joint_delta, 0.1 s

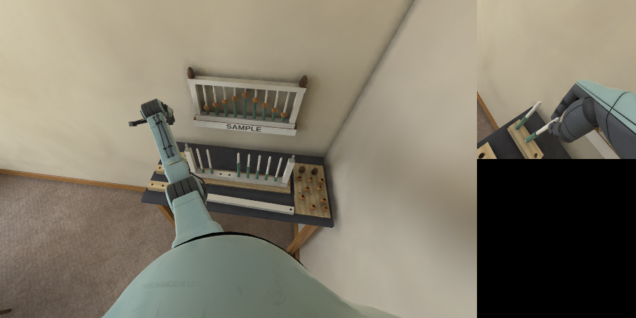R joints -17 45 62 -10 -68 15, 840 221 1014, 6 0 -100, 100 5 6, 0, tips 19 42 149, 22 66 150, 8 53 79, -13 50 71. Torso joints 715. Base. Head -9 53. Camera 104 -12 1687, 60 -10 -79, -16 -99 0

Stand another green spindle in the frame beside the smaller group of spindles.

R501508523502469493501t502511497i502489497m500500498r500501497 B500500500 E500500
